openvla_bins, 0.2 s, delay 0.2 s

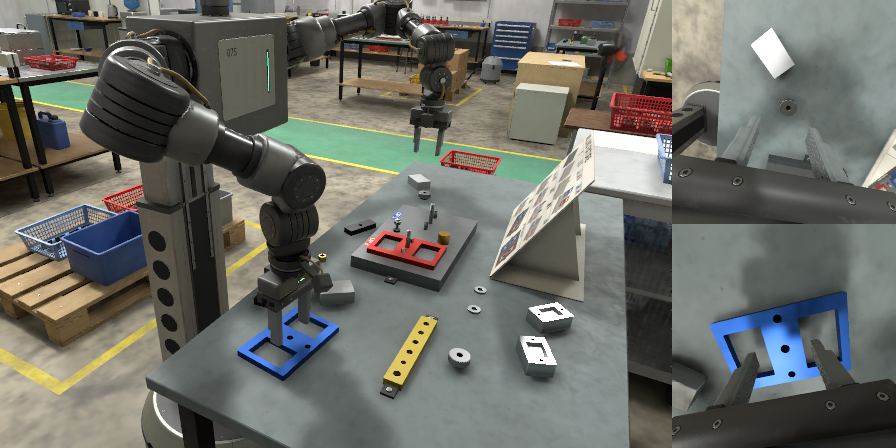R -80 181 852, -3 90 43, -58 34 -74, 64. L 272 -222 1441, -3 90 44, 88 23 -41, 55. Base. Camera 1422, 3 -90 -44

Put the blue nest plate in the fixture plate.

127 131 129 128 128 128 148 128 128 128 128 128 128 129 128 128 128
